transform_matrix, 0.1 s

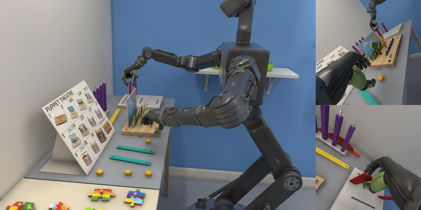R 612 -366 957, 1 0 -100, 100 0 1, 26, tips 15 26 124, 24 67 125, 6 67 126, -10 40 66, -21 39 60. L 400 150 897, 31 -38 -87, -54 68 -49, 45, tips 15 -17 124, 21 -76 125, 4 -77 125, -12 -78 122, -27 -79 109. Base. Camera 263 1333 1413, 10 -94 -32, -99 -11 2
right matrix: -0.001 1.000 0.006 0.612 1.000 0.001 0.004 -0.366 0.004 0.006 -1.000 0.957; gripper: 0.026; thumb: 0.015 0.026 0.124; index: 0.024 0.067 0.125; middle: 0.006 0.067 0.126; ring: -0.010 0.040 0.066; little: -0.021 0.039 0.060
left matrix: -0.784 -0.540 0.307 0.400 -0.621 0.683 -0.384 0.150 -0.003 -0.492 -0.871 0.897; gripper: 0.045; thumb: 0.015 -0.017 0.124; index: 0.021 -0.076 0.125; middle: 0.004 -0.077 0.125; ring: -0.012 -0.078 0.122; little: -0.027 -0.079 0.109
base: 0.000 0.000 0.000

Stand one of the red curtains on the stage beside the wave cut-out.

right matrix: -0.001 1.000 0.006 0.612 1.000 0.001 0.004 -0.366 0.004 0.006 -1.000 0.956; gripper: 0.019; thumb: 0.015 0.031 0.124; index: 0.024 0.062 0.125; middle: 0.006 0.061 0.126; little: -0.021 0.039 0.059
left matrix: -0.784 -0.540 0.307 0.400 -0.621 0.683 -0.384 0.150 -0.002 -0.492 -0.871 0.896; thumb: 0.015 -0.016 0.124
